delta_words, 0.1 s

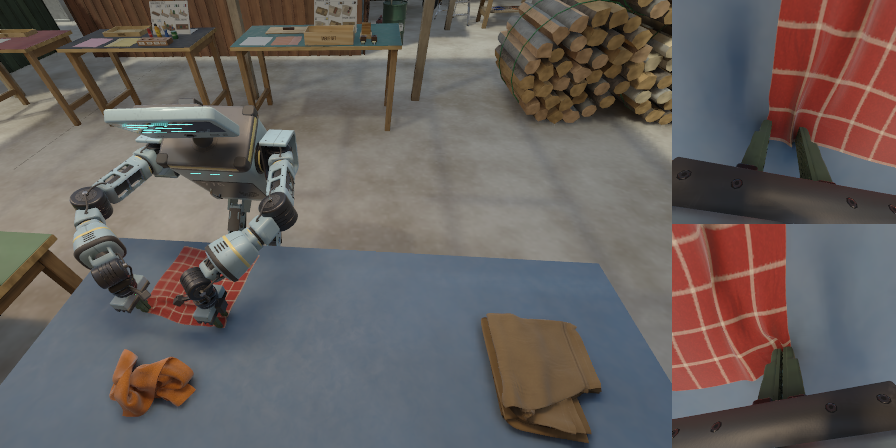R -683 923 517, 0 100 1, -15 1 -99, 1. L -410 923 471, 3 100 -1, 16 0 99, 30. Base. Camera 1736, -3 72 69, 100 4 0

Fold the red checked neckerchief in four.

R left 1 down 4 tipaway 0 close 1 L down 5 tipaway 1 tipright 1 close 10 B500500500
